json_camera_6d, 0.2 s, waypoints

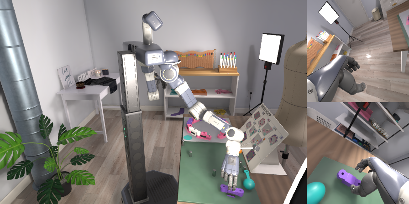R 382 396 1007, 4 92 38, -39 37 -85, 49, tips 15 15 124, 24 79 126, 6 79 125, -10 40 66, -21 39 60. L 77 -129 1983, 4 92 38, -90 20 -38, 49, tips 15 -15 124, 21 -79 125, 4 -79 125, -12 -79 122, -28 -81 109. Base. Camera 849, -4 -92 -38
{"right": {"position": [0.382, 0.396, 1.007], "rotation": [0.921, 0.116, -0.372, -0.388, 0.366, -0.846], "gripper": 0.049, "thumb": [0.015, 0.015, 0.124], "index": [0.024, 0.079, 0.126], "middle": [0.006, 0.079, 0.125], "ring": [-0.010, 0.040, 0.066], "little": [-0.021, 0.039, 0.060]}, "left": {"position": [0.077, -0.129, 1.983], "rotation": [0.424, 0.328, -0.844, -0.905, 0.197, -0.378], "gripper": 0.049, "thumb": [0.015, -0.015, 0.124], "index": [0.021, -0.079, 0.125], "middle": [0.004, -0.079, 0.125], "ring": [-0.012, -0.079, 0.122], "little": [-0.028, -0.081, 0.109]}, "base": [0.000, 0.000, 0.000]}

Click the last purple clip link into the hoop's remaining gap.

{"right": {"position": [0.382, 0.405, 1.010], "rotation": [0.921, 0.116, -0.372, -0.387, 0.367, -0.846], "gripper": 0.049, "thumb": [0.015, 0.015, 0.124], "index": [0.024, 0.079, 0.126], "middle": [0.006, 0.079, 0.125], "ring": [-0.010, 0.040, 0.066], "little": [-0.021, 0.039, 0.060]}, "left": {"position": [0.077, -0.129, 1.983], "rotation": [0.424, 0.329, -0.844, -0.905, 0.197, -0.378], "gripper": 0.049, "thumb": [0.015, -0.015, 0.124], "index": [0.021, -0.079, 0.126], "middle": [0.004, -0.078, 0.125], "ring": [-0.012, -0.079, 0.122], "little": [-0.027, -0.081, 0.109]}, "base": [0.000, 0.000, 0.000]}
